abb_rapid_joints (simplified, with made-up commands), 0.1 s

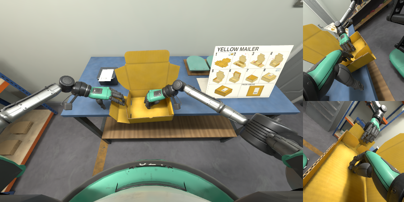R joints 42 30 -60 81 92 -52 -69, 446 5 13, 5 23 -97, -3 97 23, 0, tips 16 57 121, 26 49 121, 4 46 121, -12 51 121, -27 53 110. L joints 32 61 -46 95 114 -59 -78, 418 202 69, 2 -24 -97, -10 96 -24, 96, tips 15 9 124, 21 -102 125, 4 -102 125, -12 -103 121, -28 -101 104. Torso joints 319. Base. Head -1 52. Camera 96 0 564, 58 -1 -82, -1 -100 0
T_ROB_R: MoveAbsJ [41.6,29.7,-60.1,81.4,91.8,-52.3,-68.5], v10, fine, tool0;
T_ROB_R: g_MoveTo 0.0;
T_ROB_R: Set_thumb [15.6,57.1,120.6];
T_ROB_R: Set_index [25.8,49.2,121.4];
T_ROB_R: Set_middle [4.2,46.2,120.9];
T_ROB_R: Set_ring [-12.1,50.9,121.3];
T_ROB_R: Set_little [-27.4,53.1,109.5];
T_ROB_L: MoveAbsJ [31.5,60.8,-46.3,94.8,113.7,-59.0,-77.8], v10, fine, tool0;
T_ROB_L: g_MoveTo 96.0;
T_ROB_L: Set_thumb [15.0,9.1,123.7];
T_ROB_L: Set_index [20.8,-102.4,125.2];
T_ROB_L: Set_middle [4.1,-102.4,125.0];
T_ROB_L: Set_ring [-12.3,-102.7,121.4];
T_ROB_L: Set_little [-28.4,-101.4,104.0];
Set_torso [318.6];
Set_base [0.0,0.0,0.0];
Set_head [-0.6,51.7];

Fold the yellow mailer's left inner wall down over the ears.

T_ROB_R: MoveAbsJ [41.0,29.4,-60.5,80.1,91.6,-52.1,-69.8], v100, fine, tool0;
T_ROB_R: Set_thumb [7.8,45.4,123.9];
T_ROB_R: Set_index [28.1,53.3,123.9];
T_ROB_R: Set_middle [3.8,51.7,123.7];
T_ROB_R: Set_little [-27.4,53.6,109.5];
T_ROB_L: MoveAbsJ [31.4,57.1,-47.7,93.4,111.0,-57.0,-77.4], v200, fine, tool0;
T_ROB_L: Set_thumb [15.0,9.0,123.8];
T_ROB_L: Set_index [20.9,-102.7,125.1];
T_ROB_L: Set_middle [4.0,-101.9,125.0];
T_ROB_L: Set_ring [-12.4,-102.8,121.4];
T_ROB_L: Set_little [-28.4,-101.5,104.2];
Set_base [-0.2,0.0,0.0];
